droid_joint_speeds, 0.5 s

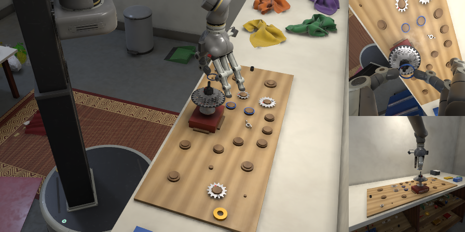R joints -22 73 -74 118 60 81 -46, 447 -265 208, 1 -1 -100, 35 -93 1, 31, tips 0 -29 158, 30 109 169, 0 25 160, -30 109 169. Torso joints 914. Base. Camera 22 -1267 924, 21 74 -64, 96 -28 -1

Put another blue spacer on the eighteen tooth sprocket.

[0.03, 0.11, 0.12, 0.02, 0.18, -0.07, -0.06, 0.90, 0.000, 0.000, 0.000, 0.000, 0.000, 0.000, 0.000, 0.000, 0.000, 0.000, 0.000, 0.000, -0.001, 0.000, 0.000, 0.000]
